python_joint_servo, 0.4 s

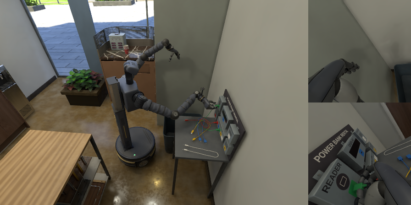R joints 62 36 -38 69 -25 -97 158, 688 -550 214, 76 -62 -20, -64 -76 -9, 4, tips 14 33 106, 18 60 110, 6 45 62, -10 43 56, -22 42 51. L joints 126 14 -79 55 83 -98 41, 604 84 449, 0 0 -100, -100 0 0, 96, tips 15 12 123, 21 -106 124, 4 -106 125, -13 -107 122, -28 -104 102. Torso joints 567. Base. Camera -274 -1276 1142, 32 71 -63, 90 -43 -3
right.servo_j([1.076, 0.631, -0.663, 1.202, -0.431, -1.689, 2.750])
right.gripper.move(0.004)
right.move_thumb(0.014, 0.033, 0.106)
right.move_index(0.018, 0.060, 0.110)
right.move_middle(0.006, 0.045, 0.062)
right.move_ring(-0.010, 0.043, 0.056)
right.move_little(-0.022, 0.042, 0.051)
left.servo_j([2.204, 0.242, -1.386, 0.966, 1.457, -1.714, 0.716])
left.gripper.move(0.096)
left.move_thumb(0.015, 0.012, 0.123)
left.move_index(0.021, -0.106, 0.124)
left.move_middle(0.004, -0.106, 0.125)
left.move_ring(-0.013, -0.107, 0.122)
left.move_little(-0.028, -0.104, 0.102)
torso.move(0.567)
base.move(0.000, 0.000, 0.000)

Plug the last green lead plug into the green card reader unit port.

right.servo_j([1.078, 0.627, -0.663, 1.188, -0.431, -1.681, 2.755])
right.gripper.move(0.021)
right.move_thumb(0.017, 0.022, 0.107)
right.move_index(0.016, 0.073, 0.107)
right.move_middle(0.006, 0.043, 0.075)
right.move_ring(-0.010, 0.040, 0.066)
right.move_little(-0.021, 0.040, 0.059)
left.servo_j([2.204, 0.235, -1.387, 0.957, 1.456, -1.713, 0.713])
base.move(0.000, 0.000, 0.001)
